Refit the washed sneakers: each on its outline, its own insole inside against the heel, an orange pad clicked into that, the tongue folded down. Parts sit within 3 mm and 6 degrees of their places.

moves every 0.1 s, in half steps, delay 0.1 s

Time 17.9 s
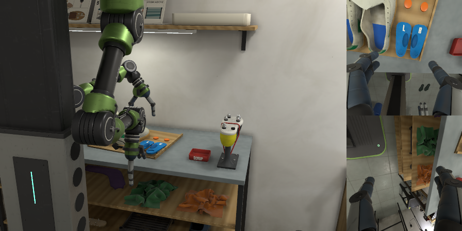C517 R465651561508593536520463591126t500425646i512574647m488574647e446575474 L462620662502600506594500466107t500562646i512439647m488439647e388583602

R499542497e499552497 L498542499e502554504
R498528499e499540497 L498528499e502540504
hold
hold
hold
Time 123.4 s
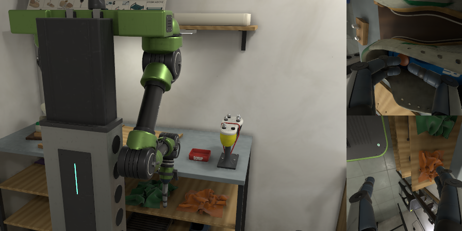C517 R499681572510593536525463589126t500425646i512574647m488574647e475608486 L343658723496588453508547588015t500516629i512485630m488485630e367596650

Lt500491497i500507498m500507498
Lt500489494i500510496m500509496
Lt500500503i500501502m500500502
Lt500500501i500501501m500501501
L501498498t500507505i500496503m500495503
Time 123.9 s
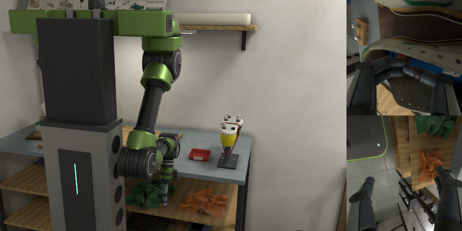C517 R499681572510593536525463589126t500425646i512574647m488574647e475608486 L343658723496588453508547588000t500508626i512492628m488492628e367596650

L501506498
L501514498t500503502
L501518494m500499501
L502516489i500499501
L500510484
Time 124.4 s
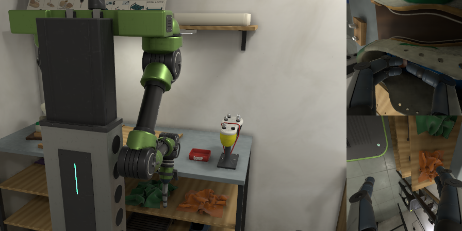C517 R499681572510593536525463589126t500425646i512574647m488574647e475608486 L343661722496588453508547588007t500513629i512489630m488488630e367596650

L500504479
L500500477
L500500477
L500498477
L499498478
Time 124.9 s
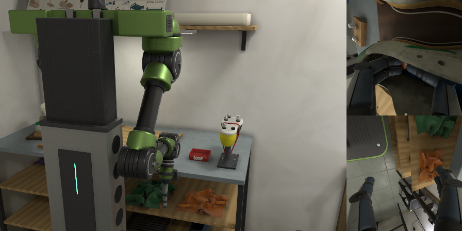C517 R499681572510593536525463589126t500425646i512574647m488574647e475608486 L343662719496588453508547588007t500513629i512489631m488488631e367601647

L500498484
hold
hold
L501496498
L502490501
L502482504t500496500i500504500m500504500
